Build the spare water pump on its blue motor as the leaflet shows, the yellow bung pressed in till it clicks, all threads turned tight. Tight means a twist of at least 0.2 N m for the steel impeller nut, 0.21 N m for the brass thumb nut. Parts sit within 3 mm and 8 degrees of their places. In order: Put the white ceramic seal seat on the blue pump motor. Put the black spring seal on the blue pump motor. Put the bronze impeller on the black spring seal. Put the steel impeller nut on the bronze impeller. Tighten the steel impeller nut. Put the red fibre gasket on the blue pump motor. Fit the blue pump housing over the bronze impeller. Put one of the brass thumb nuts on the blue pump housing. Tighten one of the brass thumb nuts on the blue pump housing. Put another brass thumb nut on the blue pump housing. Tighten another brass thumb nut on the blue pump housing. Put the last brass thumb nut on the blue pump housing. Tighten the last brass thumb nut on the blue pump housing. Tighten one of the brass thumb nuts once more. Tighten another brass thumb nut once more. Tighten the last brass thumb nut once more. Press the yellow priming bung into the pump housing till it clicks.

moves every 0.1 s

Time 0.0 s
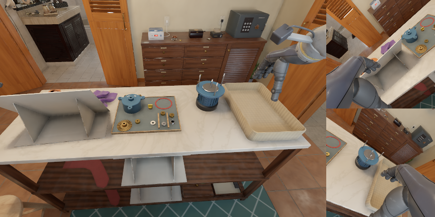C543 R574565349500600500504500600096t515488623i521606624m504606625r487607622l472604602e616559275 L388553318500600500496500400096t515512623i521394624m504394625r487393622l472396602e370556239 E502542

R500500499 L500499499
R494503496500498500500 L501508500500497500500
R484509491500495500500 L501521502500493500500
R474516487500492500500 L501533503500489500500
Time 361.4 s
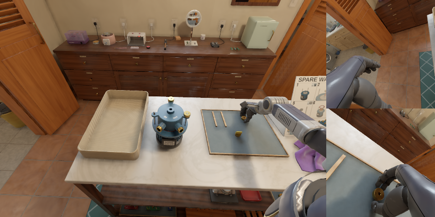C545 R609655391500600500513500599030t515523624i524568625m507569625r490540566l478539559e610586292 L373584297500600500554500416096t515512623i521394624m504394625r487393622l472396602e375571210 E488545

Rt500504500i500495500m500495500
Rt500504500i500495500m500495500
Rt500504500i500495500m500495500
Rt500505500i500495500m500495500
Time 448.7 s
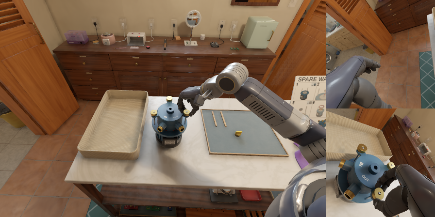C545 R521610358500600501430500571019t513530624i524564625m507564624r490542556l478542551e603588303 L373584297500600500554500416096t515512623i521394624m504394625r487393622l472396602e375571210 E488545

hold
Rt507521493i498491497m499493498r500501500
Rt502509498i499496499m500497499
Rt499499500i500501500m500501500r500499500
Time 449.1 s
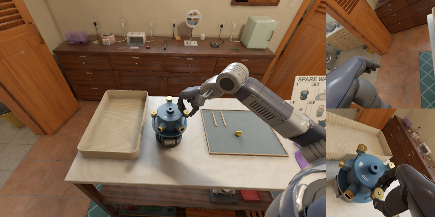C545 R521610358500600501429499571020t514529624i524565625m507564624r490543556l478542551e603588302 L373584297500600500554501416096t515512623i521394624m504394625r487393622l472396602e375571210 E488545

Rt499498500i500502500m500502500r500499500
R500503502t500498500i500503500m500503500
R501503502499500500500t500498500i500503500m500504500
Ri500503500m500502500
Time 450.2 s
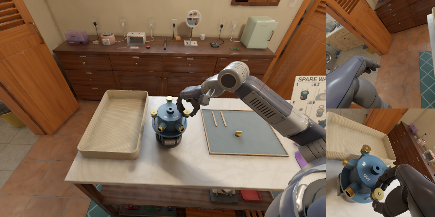C545 R520610358500600500418499557028t513526624i524570625m506568624r490542556l478542551e603588303 L373584297500600500554501416096t515512623i521394624m504394625r487393622l472396602e375571210 E488545

R500503501500475500500t502504500i500496500m500497501
Rm500497501
Rt501499500i500496500m500496500
Ri500495500m500495500
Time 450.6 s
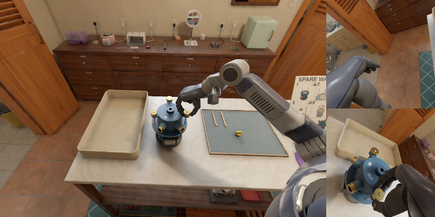C545 R520610357499600501411499545024t515526624i524565625m507564626r490540566l479539559e602589303 L373584297500600500554500416096t515512623i521394624m504394625r487393622l472396602e375571210 E488545

R501503502i500495500m500499500
Ri500495500m500501500
Ri500495500
Ri499494500
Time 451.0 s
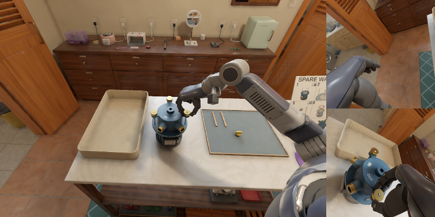C545 R520610358499600501411499545023t515525624i524561626m507565626r490540566l479539559e602589304 L373584297500600500554500416096t515512623i521394624m504394625r487393622l472396602e375571210 E488545

Rt500507499i499496499m500495499
R502504501499499499500t502520495i498491496m499489496r500501498l500500498
Rt503531488i497485493m499485493r500500497l501500497
Rt503532487i497483493m499485493r500500497
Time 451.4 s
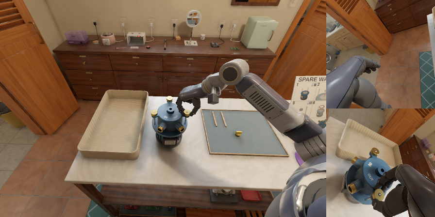C545 R520610357500600500410500544018t515528624i524560625m506562625r490540564l479539557e601589304 L373584297500600500554500416096t515512623i521394624m504394625r487393622l472396602e375571210 E488545

R502503502t503532487i497483493m499484492r500500497l501501497
R502503502500503500500r500500497
R502503502500518500500r500500497l500500498
R502503503500533499500r500500497l500500498
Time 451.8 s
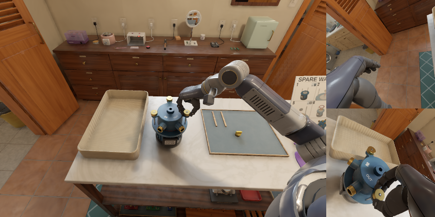C545 R520610357500600500420500559018t513529624i524560625m505563625r491540560l479540554e602589303 L373584297500600500554500416096t515512623i521394624m504394625r487393622l472396602e375571210 E488545

R502503503500540500500e502486504
R503503503500539500500t506531487i497484494m500482492r500501498l500501498
R503503503500525500500
R503503503500510500500
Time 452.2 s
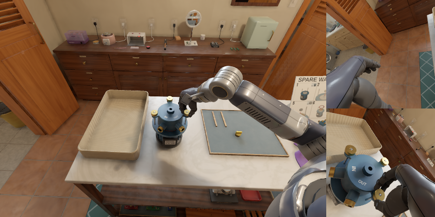C545 R520610358500600500453499588017t510529623i525558625m507564625r491541558l479541552e603586304 L373584297500600500554500416096t515512623i521394624m504394625r487393622l472396602e375571210 E488545

Rt510531487r499501498l500501499
hold
R503503502500502500500
R503503502499515499500t511531488r500502499
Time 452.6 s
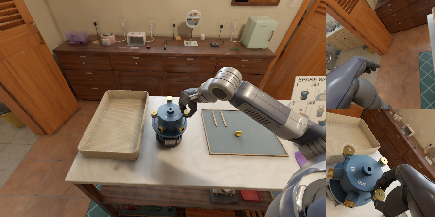C545 R520610357499600501457499590017t511529623i525559625m507564625r490542556l478542551e602587304 L373584297500600500554500416096t515512623i521394624m504394625r487393622l472396602e375571210 E488545

R503503502499527499500
R502503502500521500500e489489517
hold
Rt510532487
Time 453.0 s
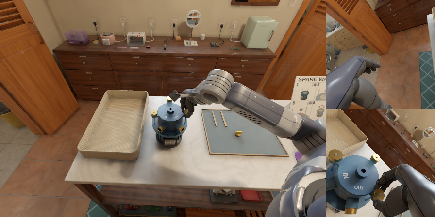C545 R520610357499600501480499598018t513529624i525559625m507563625r490543556l478542551e600585308 L373584297500600500554500416096t515512623i521394624m504394625r487393622l472396602e375571210 E488545

hold
R502503501499503499500
R502503501499514499500
R502503501499523500500
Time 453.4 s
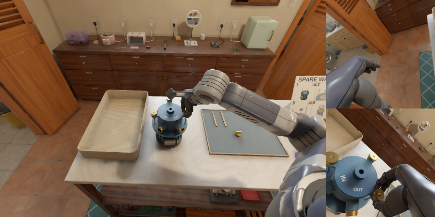C545 R520610357500600501493499600018t514529624i525559625m507563625r490543556l478542551e598584310 L373584297500600500554500416096t515512623i521394624m504394625r487393622l472396602e375571210 E488545

R502503501499518500500
Rt510532487i496483493
hold
hold
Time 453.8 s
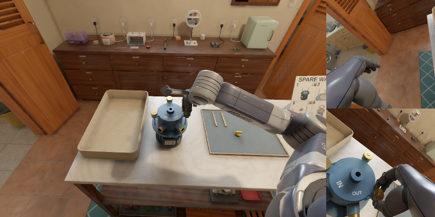C545 R521610357500600500504500600017t514529624i526559625m507563625r490543556l478542551e595584313 L373584296500600500554500416096t515512623i521394624m504394625r487393622l472396602e375571210 E488545

R501503501499511500500e487491514
R501503501499521500500
R501503501500516499500
hold
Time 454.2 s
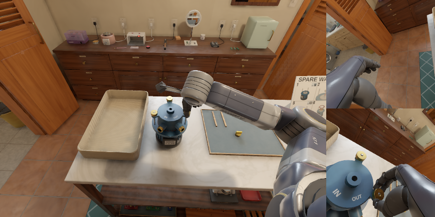C545 R521610357500600501524499597017t514529624i526559625m507563625r490543556l478542551e590582317 L373584296500600500554500416096t515512623i521394624m504394625r487393622l472396602e375571210 E488545

Rt511532487
hold
Rt509526490i495485494m499486494
Rt503510497i498494498m499494498
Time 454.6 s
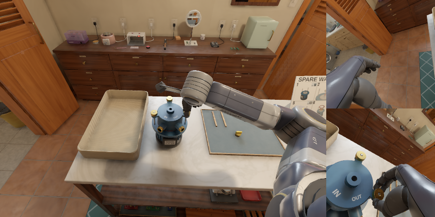C545 R521610357500600501524499597017t514529624i526559625m507563625r490543556l478542551e590582317 L373584296500600500554500416096t515512623i521394624m504394625r487393622l472396602e375571210 E488545

Rt499499500i500501500m500501500
Rt500498500i500502500m500502500
Rt500497500i500503500m501503500
Rt501496500i500504500m500503500
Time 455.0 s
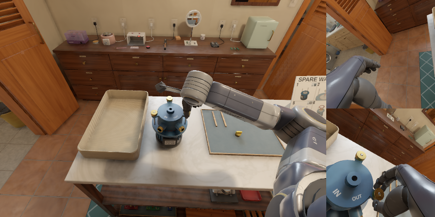C545 R521610357500600501524499597024t513526624i527562625m507566626r490543556l478542551e590582317 L373584297500600500554500416096t515512623i521394624m504394625r487393622l472396602e375571210 E488545

Rt501495500i500510499m500506499r500499502l500499503
Rt501498501i500510500r500498506
Ri497507500m500502500r500498504l501497504
Ri497501500r500497504l501499504
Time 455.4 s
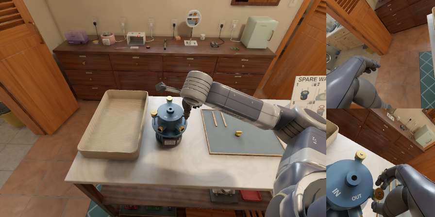C545 R521610357500600500524500597034t514523625i525572625m507571625r490541561l479539555e590582317 L373584297500600500554500416096t515512623i521394624m504394625r487393622l472396602e375571210 E488545

Rr500498504l500499504
Ri500498500
Rl500500502
Rr500501501
Rr500501501
Rr500501501
Rr500500501
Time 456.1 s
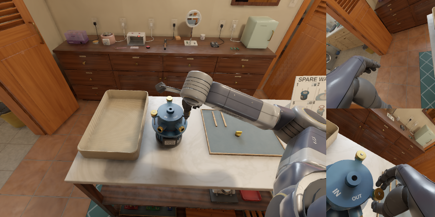C545 R521610357500600500524500597033t514523625i524570625m507571625r490540565l478539559e590582317 L373584297500600500554500416096t515512623i521394624m504394625r487393622l472396602e375571210 E488545

R501502502499498501500
R501502502499483501500
R501502502500466500500e522499483
R501502501500457500500
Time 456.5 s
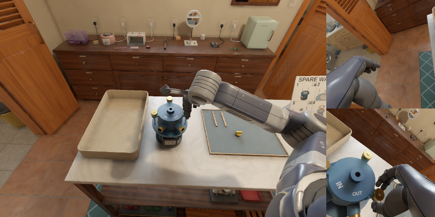C545 R521610357500600500499500600033t514523625i524570625m507571625r490540566l478539559e596583312 L373584296500600500554500416096t515512623i521394624m504394625r487393622l472396602e375571210 E488545

R501502501500455501500
R498502500500455501500e515502483
R495502499499454501500i501497500
R493502497499453501500
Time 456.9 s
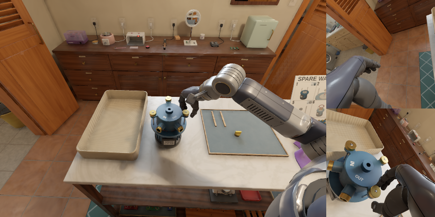C545 R520610358501600500437501578032t514523625i522569625m507571625r490540566l478539559e602586302 L372583296499600500554501416096t515512623i521394624m504394625r487393622l472396602e374571209 E488545

R495502499500456501500i502500501
R500502501500472501500
R503502502500489501500
hold
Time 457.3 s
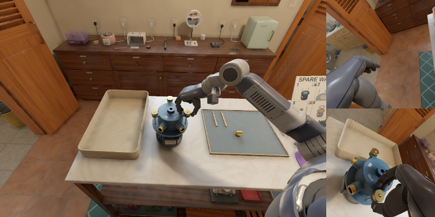C545 R520609357500600501410499544032t515523625i524569626m507570625r490540566l478539559e602588304 L373584297500600500554500416096t515512623i521394624m504394625r487393622l472396602e375571210 E488545

Rt500505500i500495500m500497500
Rt500507500i499493500m500495500
Rt500507499i499493499m500495500
Rt500501499i499492499m500495500
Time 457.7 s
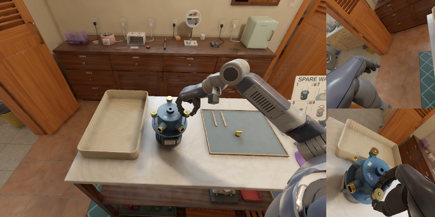C545 R520609357499600500410499545023t514527625i524564626m507566625r490540566l478539559e602588303 L373584297500600500554500416096t515512623i521394624m504394625r487393622l472396602e375571210 E488545

Ri500498499m500495500
Rm500495500
Rt501507499i499496499m500498499
Rt502519495i498490497m499493496r500501498l501500498
Rt503528491i498485496m499489495r500500497
